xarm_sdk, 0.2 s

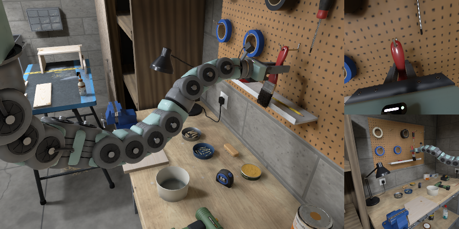R 948 202 519, 100 -1 -9, -1 -100 0, 24. Base. Camera 294 -482 826, 29 82 -50, 94 -33 0
arm.set_servo_cartesian([948.4, 201.8, 518.6, -177.0, -85.1, -3.5])
arm.set_gripper_position(185)
base.move(0.0, 0.0, 0.0)

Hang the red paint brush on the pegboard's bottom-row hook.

arm.set_servo_cartesian([948.4, 201.8, 517.6, -182.5, -84.9, 1.9])
arm.set_gripper_position(324)
base.move(0.0, 0.1, 0.0)
